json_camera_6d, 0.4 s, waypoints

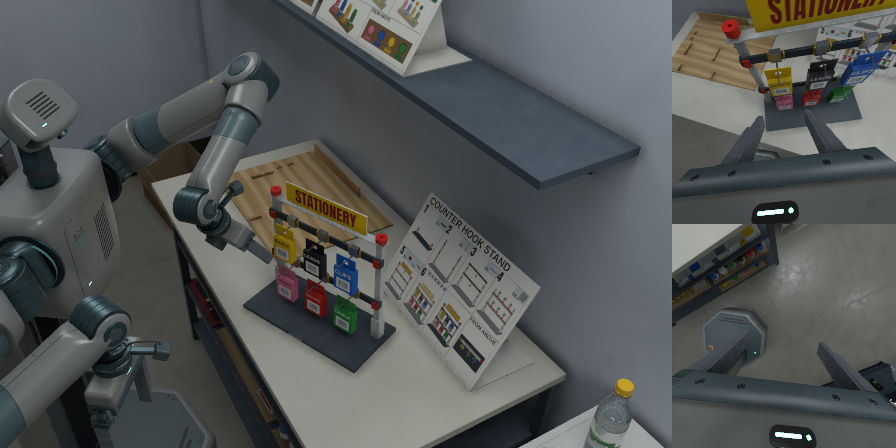R -359 358 1169, 0 80 60, -12 59 -79, 128. L -192 62 1558, 36 38 85, 79 37 -49, 74. Base. Camera 1999, 0 -80 -60
{"right": {"position": [-0.359, 0.358, 1.169], "rotation": [0.993, 0.072, -0.098, -0.121, 0.595, -0.795], "gripper": 0.128}, "left": {"position": [-0.192, 0.062, 1.558], "rotation": [0.501, -0.849, 0.167, 0.789, 0.369, -0.491], "gripper": 0.074}, "base": [0.000, 0.000, 0.000]}

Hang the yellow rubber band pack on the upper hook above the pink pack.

{"done": true}
